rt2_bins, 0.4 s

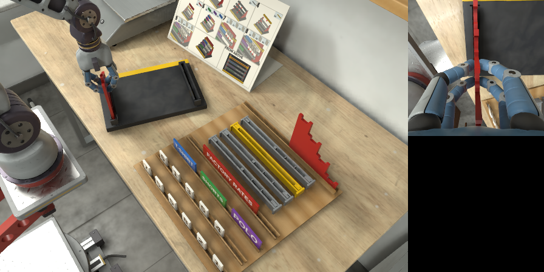R 556 42 135, 2 2 -100, 94 -33 1, 1, tips 18 -7 146, 18 10 146, -18 10 146, -18 -8 146. Base. Camera 333 -744 900, 36 48 -80, 79 -61 0

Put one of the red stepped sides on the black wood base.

0 128 128 123 128 128 128 255 128 128 128 128 128 128 128 128 128 128 128 128 128 128 128
